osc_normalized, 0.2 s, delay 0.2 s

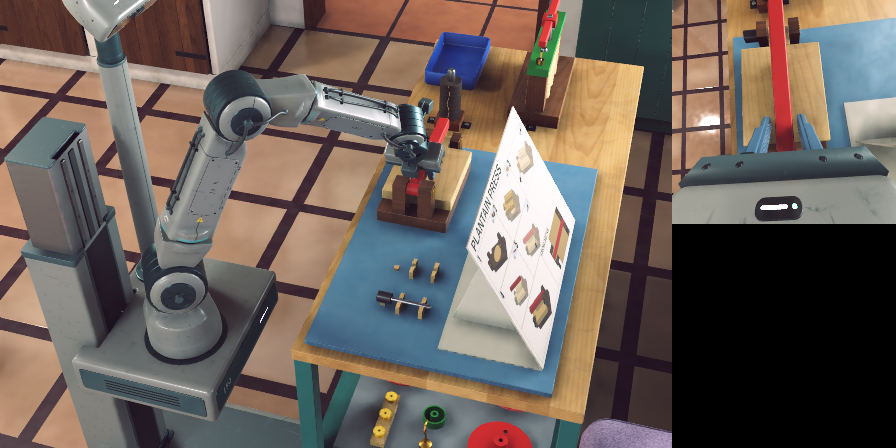R 428 418 107, 1 51 -86, 100 -2 0, 37. Base. Camera 813 -1171 1398, -26 71 -66, 95 31 -4

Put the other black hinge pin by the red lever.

[-0.002, -0.034, 0.054, 0.000, 0.000, 0.000, 0.23, 0.000, 0.000, 0.000]
